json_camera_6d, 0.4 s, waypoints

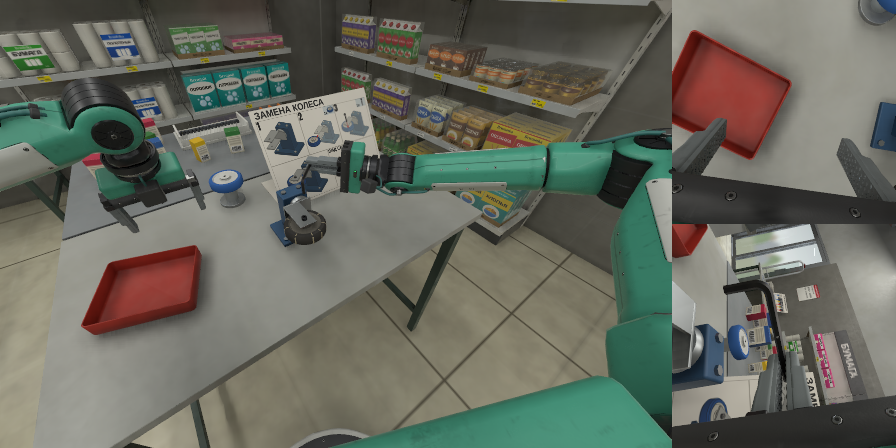R -57 -143 597, -98 -14 13, 1 -73 -68, 6. L -327 -20 494, -15 56 81, 82 -38 42, 110. Base. Camera 1375, 0 -73 -69
{"right": {"position": [-0.057, -0.143, 0.597], "rotation": [-0.195, 0.669, -0.717, 0.012, -0.730, -0.684], "gripper": 0.006}, "left": {"position": [-0.327, -0.020, 0.494], "rotation": [-0.545, -0.735, 0.403, 0.824, -0.383, 0.417], "gripper": 0.110}, "base": [0.000, 0.000, 0.000]}

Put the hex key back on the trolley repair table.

{"right": {"position": [-0.020, -0.157, 0.608], "rotation": [-0.397, 0.754, -0.523, -0.165, -0.619, -0.768], "gripper": 0.000}, "left": {"position": [-0.327, -0.021, 0.494], "rotation": [-0.544, -0.736, 0.404, 0.825, -0.382, 0.416], "gripper": 0.110}, "base": [0.000, 0.000, 0.000]}
